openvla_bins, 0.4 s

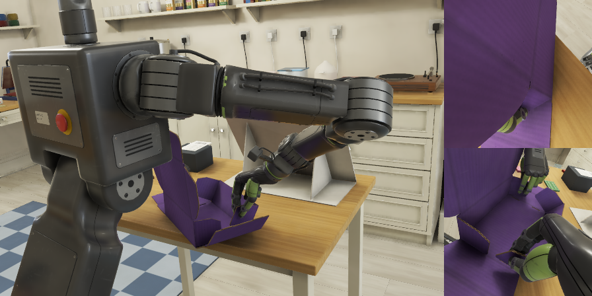R 45 160 1070, -27 95 14, -56 -28 78, 0, tips 15 39 123, 21 51 124, 6 51 125, -9 40 58, -21 40 53. L -141 152 1267, 4 94 34, -87 -13 47, 0, tips 16 -40 123, 24 -52 126, 7 -53 124, -10 -43 56, -22 -42 51. Base. Camera 1335, -8 -95 -29

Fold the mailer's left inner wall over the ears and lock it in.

126 130 134 142 134 108 0 128 128 128 128 128 128 128 128 128 127 129 127 128 129 127 128 126 128 128 128 128 1 128 128 129 128 129 127 128 127 129 128 128 128 128 128 128 128 128 128
